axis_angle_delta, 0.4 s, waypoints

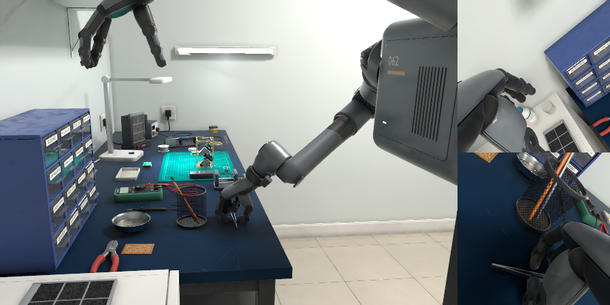R 374 -406 -1, 0 -1 -100, 94 -34 0, 3, tips 17 31 107, 25 58 109, 6 44 66, -13 42 58. L 598 -102 446, 0 0 -100, -100 0 0, 96, tips 17 13 122, 29 -106 123, 6 -107 125, -18 -107 121. Camera 491 606 454, -10 -97 -24, -100 10 1

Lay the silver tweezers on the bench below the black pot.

right position: 0.0 0.0 0.4; gripper: 1.0; thumb: 0.0 -0.3 0.0; index: 0.1 0.7 0.0; middle: 0.0 0.0 0.7; ring: 0.0 -0.1 0.8
left position: 0.0 0.0 0.0
